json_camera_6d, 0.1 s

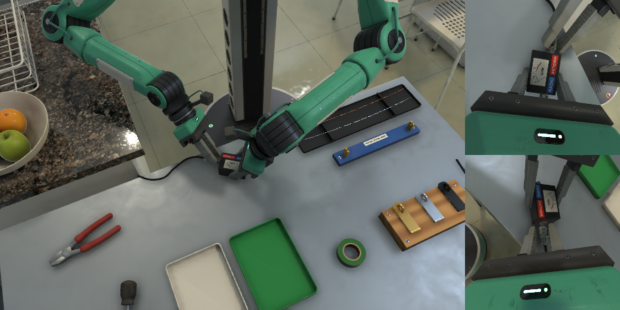R -50 3 983, 55 77 32, -22 50 -84, 24. L 11 29 972, -45 37 81, 23 -83 50, 49. Camera 1740, -4 -53 -85
{"right": {"position": [-0.050, 0.003, 0.983], "rotation": [0.806, -0.391, -0.445, -0.221, 0.499, -0.838], "gripper": 0.024}, "left": {"position": [0.011, 0.029, 0.972], "rotation": [-0.863, -0.415, -0.288, 0.232, -0.832, 0.504], "gripper": 0.049}}

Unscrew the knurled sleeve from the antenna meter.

{"right": {"position": [-0.052, 0.007, 0.981], "rotation": [0.761, -0.260, -0.595, -0.229, 0.750, -0.620], "gripper": 0.024}, "left": {"position": [0.011, 0.029, 0.971], "rotation": [-0.863, -0.415, -0.288, 0.232, -0.832, 0.503], "gripper": 0.040}}
